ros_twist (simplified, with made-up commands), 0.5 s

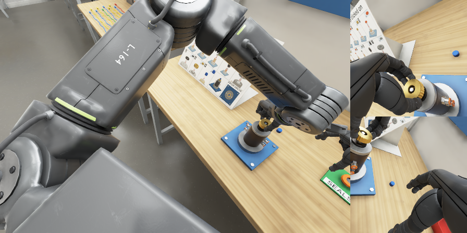R 480 -219 141, 9 5 -99, 90 42 10, 74, tips 13 -4 104, 20 83 106, 5 83 105, -9 34 55, -18 33 50. L 487 -57 143, 0 0 -100, -95 -32 0, 28, tips 12 -18 104, 21 -58 105, 5 -59 105, -9 -35 47, -18 -35 43. Base. Camera 115 37 528, 50 33 -80, 54 -84 0

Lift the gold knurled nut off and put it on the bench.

right_twist: {linear: {x: 0.000, y: 0.001, z: 0.000}, angular: {x: 0.00, y: 0.00, z: 0.00}}
right_gripper: {position: 0.074}
right_thumb: {thumb_x: 0.000, thumb_y: 0.000, thumb_z: 0.000}
right_index: {index_x: 0.000, index_y: 0.000, index_z: 0.000}
right_middle: {middle_x: 0.000, middle_y: 0.000, middle_z: 0.000}
right_ring: {ring_x: 0.000, ring_y: 0.000, ring_z: 0.000}
right_little: {little_x: 0.000, little_y: 0.000, little_z: 0.000}
left_twist: {linear: {x: -0.001, y: 0.001, z: 0.039}, angular: {x: 0.00, y: 0.00, z: 0.00}}
left_gripper: {position: 0.013}
left_thumb: {thumb_x: 0.003, thumb_y: -0.001, thumb_z: 0.000}
left_index: {index_x: 0.000, index_y: 0.000, index_z: 0.000}
left_middle: {middle_x: 0.000, middle_y: 0.000, middle_z: 0.000}
left_ring: {ring_x: 0.000, ring_y: 0.000, ring_z: 0.000}
left_little: {little_x: 0.000, little_y: 0.000, little_z: 0.000}
cmd_vel: {linear: {x: 0.000, y: 0.000}, angular: {z: 0.000}}
